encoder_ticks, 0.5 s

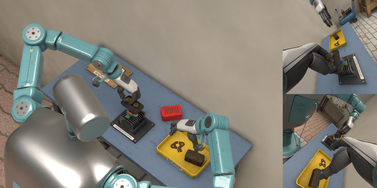R joints 117 66 -90 110 127 -74 -47, 439 -228 183, 0 1 -100, -1 100 1, 96, tips 15 -11 123, 21 104 124, 4 104 125. L joints 128 44 -104 120 101 -48 9, 454 70 165, 1 0 -100, -40 91 0, 11, tips 16 -32 124, 22 -57 125, 4 -59 126. Torso joints 208. Base. Camera -411 -739 1680, 48 41 -78, 66 -75 1
3375,2802,1029,3299,3492,1202,1514,96,15,-11,123,21,104,124,4,104,125,3502,2544,859,3410,3200,1507,2153,11,16,-32,124,22,-57,125,4,-59,126,208,0,0,2048

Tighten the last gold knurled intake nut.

3374,2802,1029,3299,3492,1202,1513,96,16,-11,123,21,104,124,4,105,125,3256,2407,1123,3091,3492,1091,1324,0,15,-52,117,20,-42,120,4,-50,122,209,0,0,2048
